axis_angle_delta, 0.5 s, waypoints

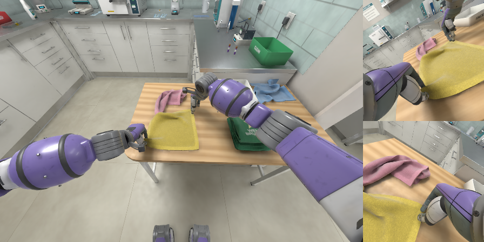R 625 -62 818, -23 11 -97, 97 1 -23, 0, tips 15 35 124, 16 57 125, 6 43 74, -10 40 66. L 433 164 824, 7 -10 -99, -100 1 -7, 0, tips 15 -37 124, 16 -59 125, 6 -44 68, -10 -41 61. Base. Head 0 52. Camera 159 0 1310, 62 0 -78, 0 -100 0

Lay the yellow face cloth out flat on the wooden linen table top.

right position: 0.0 -0.2 -0.7; rotation: -0.63 0.75 -0.17 0.5; gripper: 0.9; thumb: 0.0 0.0 0.0; index: -0.3 2.0 0.3; middle: 0.0 0.1 0.0; ring: 0.0 -0.1 0.0
left position: -0.5 -0.1 0.0; rotation: 0.18 0.91 -0.38 0.1; gripper: 1.7; thumb: 0.0 1.3 0.1; index: 0.0 -1.1 0.1; middle: 0.0 0.0 0.5; ring: 0.0 0.0 0.5
base: 0.0 0.0 0.0
